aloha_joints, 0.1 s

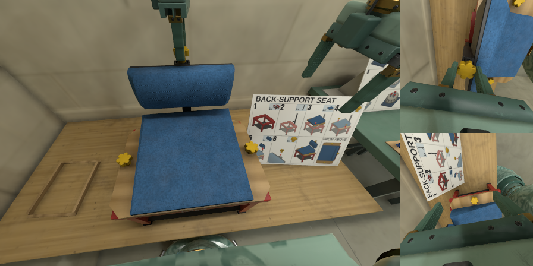R joints 141 63 -97 117 -111 134 -84, 392 -293 410, 2 1 -100, -100 -1 -2, 110. L joints 134 -1 -104 54 -97 122 94, 542 -2 434, 1 0 -100, -99 12 0, 37. Torso joints 259. Base. Camera 175 -8 567, 62 -7 -78, -11 -99 0
[2.345, -0.010, -1.815, 0.948, -1.701, 2.133, 1.648, 0.34, 2.462, 1.108, -1.699, 2.039, -1.936, 2.343, -1.463, 1.00, 0.259, 0.000, 0.000, 0.000]

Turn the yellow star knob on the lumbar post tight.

[2.353, -0.012, -1.829, 0.949, -1.685, 2.125, 1.205, 0.28, 2.462, 1.108, -1.699, 2.040, -1.936, 2.343, -1.462, 1.00, 0.259, 0.000, 0.000, 0.000]
